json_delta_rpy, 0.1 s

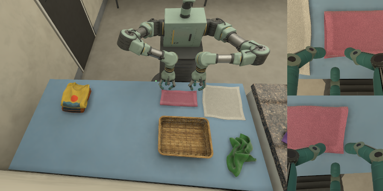R 424 -106 908, 21 -6 -98, -51 -86 -6, 38, tips 0 -27 146, 24 14 146, -23 14 146. L 424 96 909, 21 -1 -98, 49 -87 11, 38, tips 0 27 147, 24 -14 146, -24 -13 147. Base. Camera 1026 -159 1835, -49 -10 -87, -8 99 -7

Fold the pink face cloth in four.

{}
